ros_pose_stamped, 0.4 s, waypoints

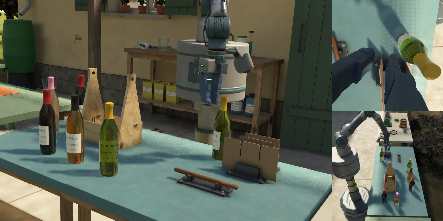R 564 122 230, 0 -1 -100, -81 59 0, 22. Base. Camera 1917 372 514, -93 -29 -23, -30 95 4
pose: {position: {x: 0.5638, y: 0.1225, z: 0.2301}, orientation: {x: 0.452, y: -0.892, z: 0.001, w: 0.003}}
gripper: {position: 0.0219}
base: {forward: 0.0000, left: 0.0000, turn_left: 0.000}

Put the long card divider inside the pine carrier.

pose: {position: {x: 0.6209, y: 0.2460, z: 0.1711}, orientation: {x: 0.565, y: -0.825, z: -0.002, w: -0.001}}
base: {forward: 0.0000, left: 0.0002, turn_left: 0.000}
